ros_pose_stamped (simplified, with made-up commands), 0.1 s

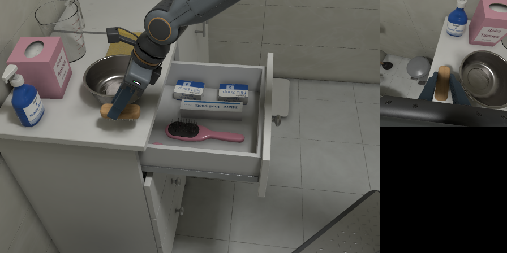R 627 580 219, 31 43 -85, 76 -65 -4, 35. Camera -71 830 898, 57 -38 -73, -59 -81 -5
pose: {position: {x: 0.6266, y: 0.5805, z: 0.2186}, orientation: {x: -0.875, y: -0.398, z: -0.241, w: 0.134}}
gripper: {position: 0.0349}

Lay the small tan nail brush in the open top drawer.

pose: {position: {x: 0.6127, y: 0.5435, z: 0.2293}, orientation: {x: -0.869, y: -0.401, z: -0.248, w: 0.151}}
gripper: {position: 0.0249}
